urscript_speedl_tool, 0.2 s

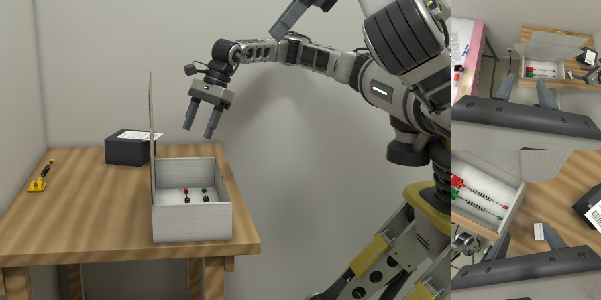R -67 348 1319, -35 91 -21, -72 -11 69, 66. L 93 74 961, -62 79 2, 3 0 100, 45. Base. Camera 485, 0 29 96, 100 -1 0

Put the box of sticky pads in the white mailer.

speedl(in_tool([-0.155, 0.118, 0.071, 0.10, 0.38, 0.51]), a=5) # right
rq_move(102) # right
speedl(in_tool([0.000, 0.000, 0.000, 0.00, 0.00, 0.00]), a=5) # left
rq_move(150) # left
set_base([0.000, 0.000, 0.00])
